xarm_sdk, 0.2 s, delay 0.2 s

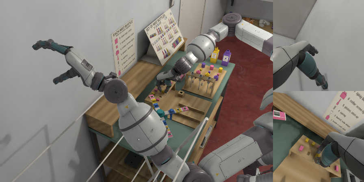R 752 -18 118, -1 0 -100, 100 2 -1, 6, tips 21 39 153, 24 75 155, 9 55 80. L 866 667 701, 91 37 -18, -20 0 -98, 119, tips 21 14 152, 30 -130 154, 6 -130 154. Camera 232 1080 1158, 42 -63 -65, -85 -53 -4
right.set_servo_cartesian([751.7, -17.5, 118.2, -179.7, 0.0, 90.9])
right.set_gripper_position(42)
right.move_thumb(21.2, 38.7, 152.9)
right.move_index(24.1, 74.8, 155.1)
right.move_middle(8.8, 55.3, 79.7)
left.set_servo_cartesian([866.2, 666.9, 701.2, -100.6, 4.1, -68.5])
left.set_gripper_position(850)
left.move_thumb(21.4, 13.5, 151.9)
left.move_index(29.9, -129.6, 153.6)
left.move_middle(5.8, -130.2, 154.5)

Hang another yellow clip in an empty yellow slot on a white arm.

right.set_servo_cartesian([752.2, -17.4, 180.2, -179.6, 0.1, 91.0])
right.set_gripper_position(0)
right.move_thumb(22.2, 49.0, 150.5)
right.move_index(25.7, 64.3, 152.0)
right.move_middle(8.8, 55.3, 79.5)
left.set_servo_cartesian([865.7, 667.1, 701.7, -100.6, 4.1, -68.5])
left.move_index(30.0, -129.6, 153.6)
left.move_middle(5.8, -130.1, 154.5)
